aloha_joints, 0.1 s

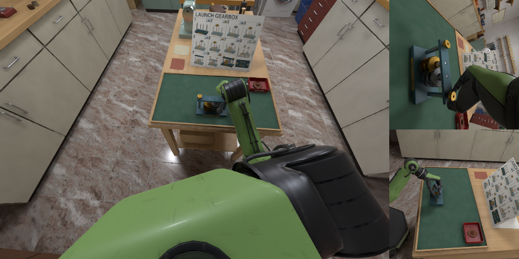R joints 9 19 126 -95 -24, 484 -304 126, 7 -55 -83, 96 26 -9, 12, tips 15 28 124, 15 66 126, 6 44 74, -10 40 65. Torso joints 685. Base. Camera 110 -18 639, 43 -13 -89, -29 -96 0
[0.159, 0.337, 2.190, -1.654, -0.414, 0.12, 0.015, 0.028, 0.124, 0.015, 0.066, 0.126, 0.006, 0.044, 0.074, -0.010, 0.040, 0.065, 0.685, 0.000, 0.000, 0.000]

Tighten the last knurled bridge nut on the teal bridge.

[0.172, 0.340, 2.182, -1.673, -0.347, 0.00, 0.016, 0.038, 0.122, 0.017, 0.055, 0.123, 0.006, 0.044, 0.072, -0.010, 0.040, 0.063, 0.685, 0.000, 0.000, 0.000]
